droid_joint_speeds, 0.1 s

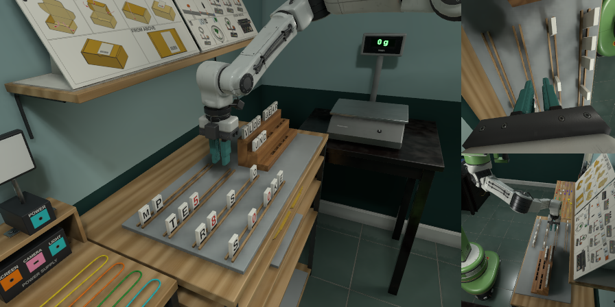R joints 46 91 -121 112 78 -62 -15, 810 -17 126, 0 0 -100, -99 12 0, 21. Torso joints 549. Base. Camera 511 657 520, 33 -83 -46, -94 -35 -4

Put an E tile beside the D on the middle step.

[-0.53, -0.26, 0.10, -0.41, -0.02, -0.10, 0.17, 0.78, 0.001, 0.000, 0.000, 0.00]
